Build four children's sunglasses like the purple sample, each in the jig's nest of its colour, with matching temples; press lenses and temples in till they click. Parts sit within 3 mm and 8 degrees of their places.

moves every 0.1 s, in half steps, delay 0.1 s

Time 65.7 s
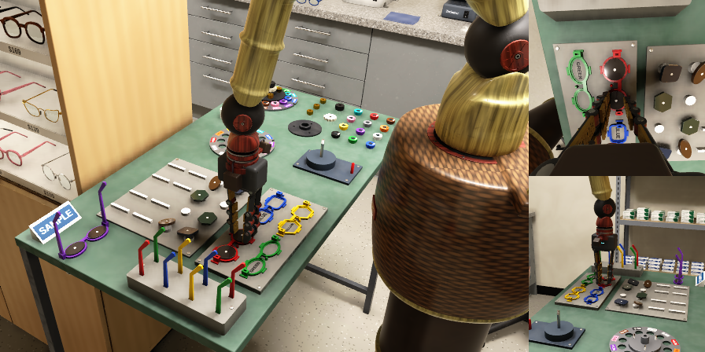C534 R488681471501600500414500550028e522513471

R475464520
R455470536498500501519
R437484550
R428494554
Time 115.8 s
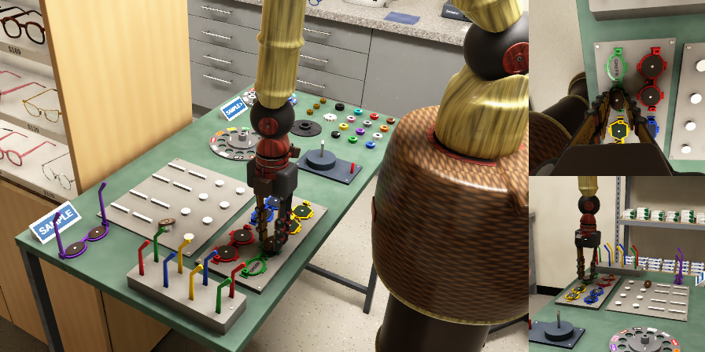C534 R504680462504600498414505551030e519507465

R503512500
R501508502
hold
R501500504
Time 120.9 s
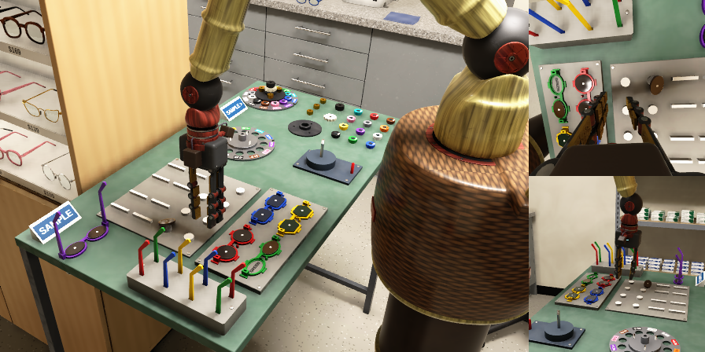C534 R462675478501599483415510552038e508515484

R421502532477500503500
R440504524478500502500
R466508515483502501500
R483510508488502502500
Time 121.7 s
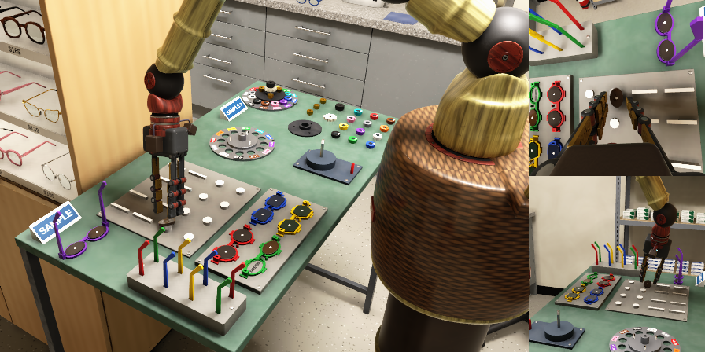C534 R445678485500593464415519549038e503527495

hold
hold
R502496499
hold
R502494499
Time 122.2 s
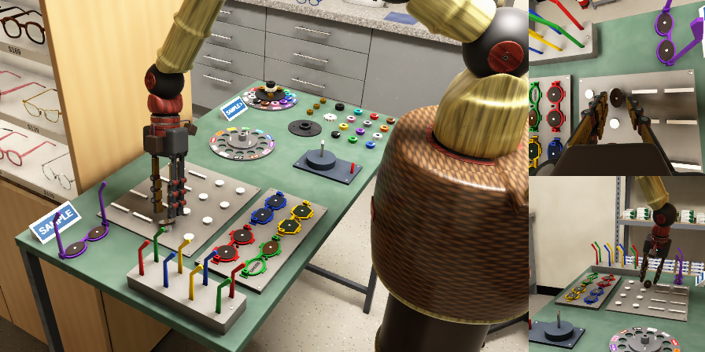C534 R445678485500593465415519549038e503527495

hold
hold
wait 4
R502508496
R501520492
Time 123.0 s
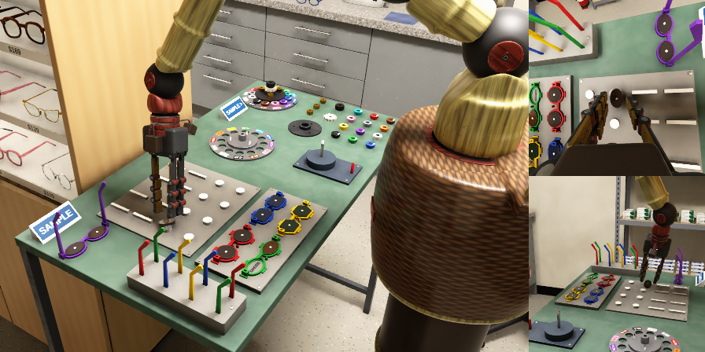C534 R445678484500594465415519549038e503527494

R503522490500498500500
R502514493
R503506495
hold
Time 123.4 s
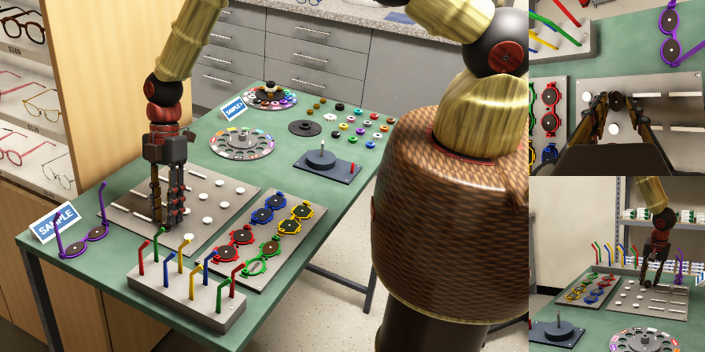C534 R445683483501594465415519549038e502530494

R503498498
hold
R503498500500500500488
R501496502
hold
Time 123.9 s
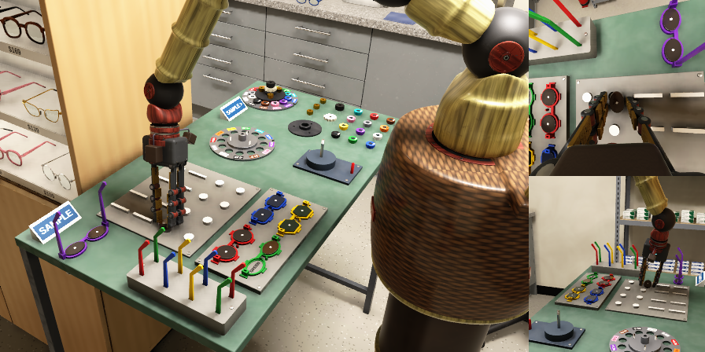C534 R445683483501594465415519549038e501530494

hold
hold
hold
hold
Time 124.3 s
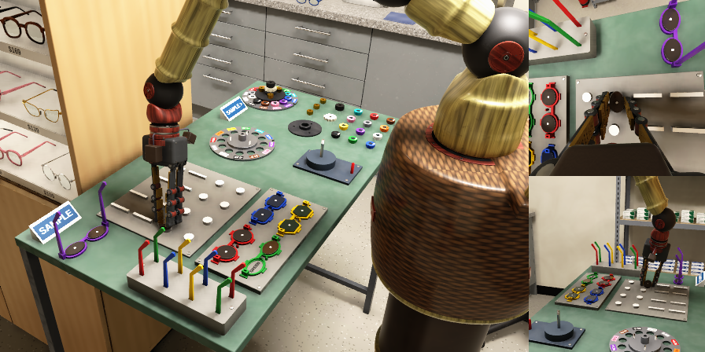C534 R445683483501594465415519549030e501530494

hold
R503498500500500500495
hold
hold
R503480500
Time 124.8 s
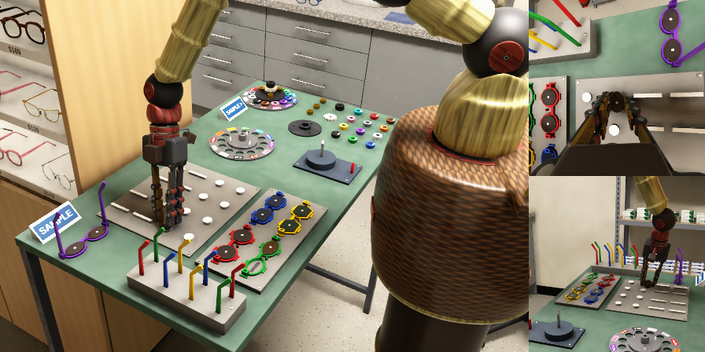C534 R445683483501594465415519549029e501530494

R508464497
R531460481509500498500
R562472459516498498500
R580484444520498497500
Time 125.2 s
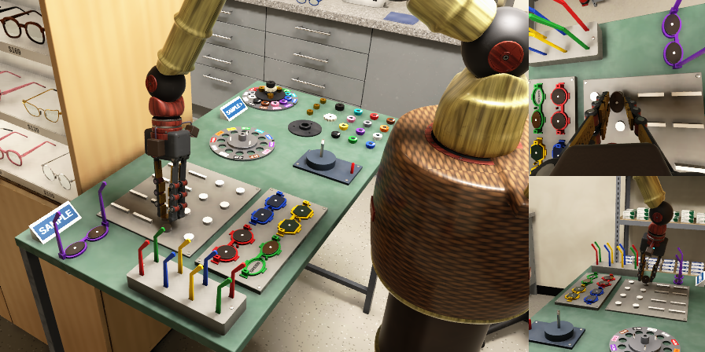C534 R451677479501595470415517550029e505521489

R588492438521498494500
R591498438521500494500
R590498439521500494500
R590498439519498495500
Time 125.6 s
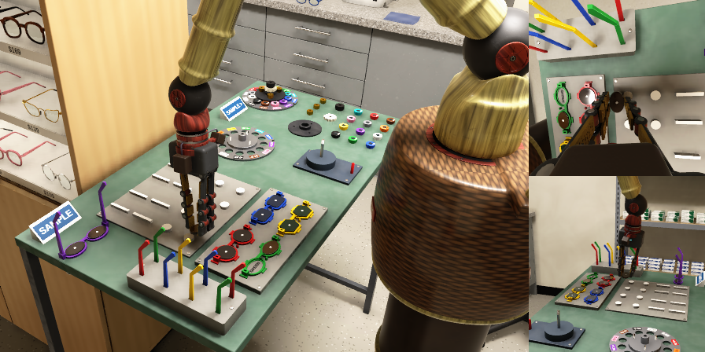C534 R469676466504599485415512552029e509513474

R591496441519498495500
R592498439515498496500
R588496440
R574500452503500498500
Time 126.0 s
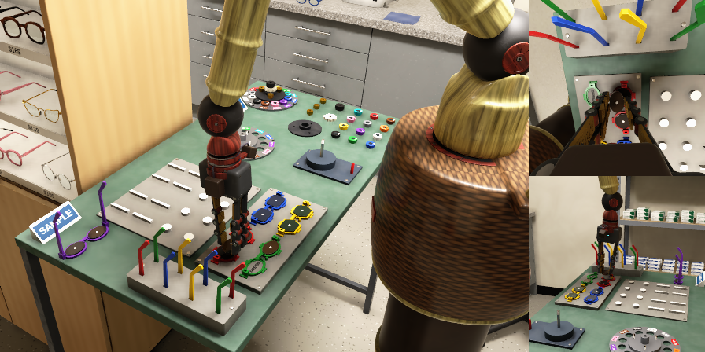C534 R487676453507600495415508551029e514508460

R555504466
R533508481499498498500
R517510492
R507506499
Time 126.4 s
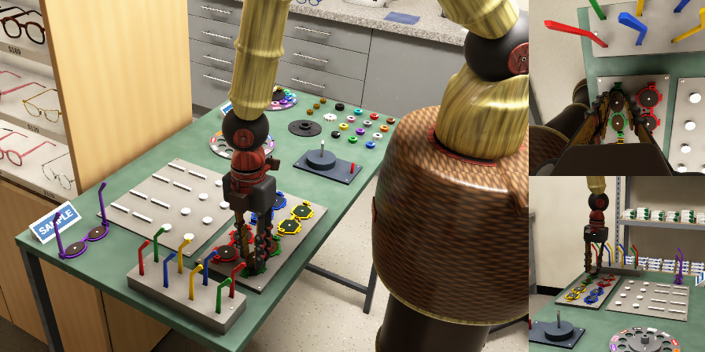C534 R495678448508600496414508551029e515508455

hold
hold
hold
hold
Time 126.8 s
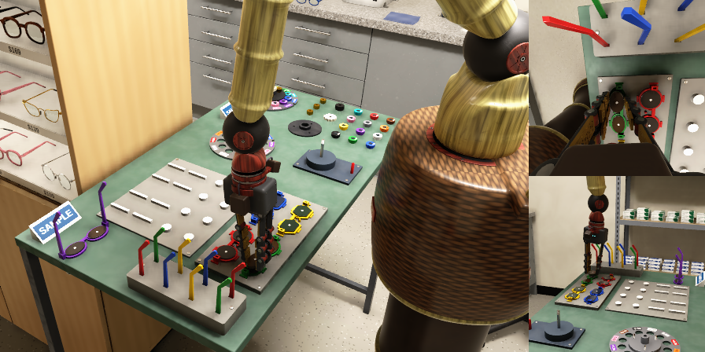C534 R495679448508600496414509551029e515508455

hold
R501498502
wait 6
R503504500
R503512500
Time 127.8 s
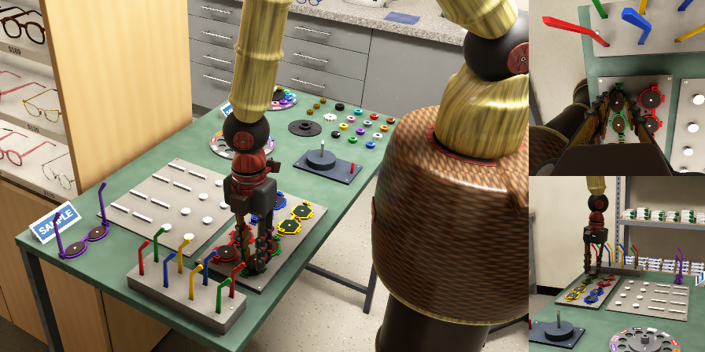C534 R495679447508600496414509551029e514509454

R503514500
R501508502
R502502503
R502498503501500502500
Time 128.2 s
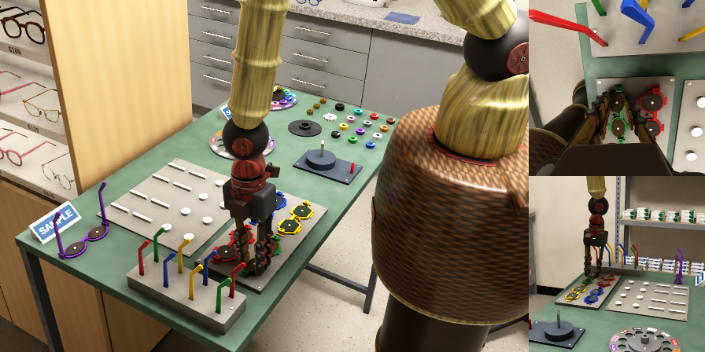C534 R495682447507600496414509551029e513511454

R504500505505500509500
R506500501508500514510
R506500498506500511506
hold
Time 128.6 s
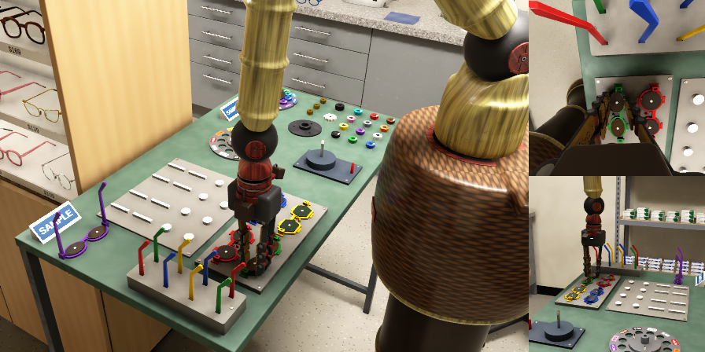C534 R495682447501600500414501551029e514510451

hold
hold
hold
R502496503
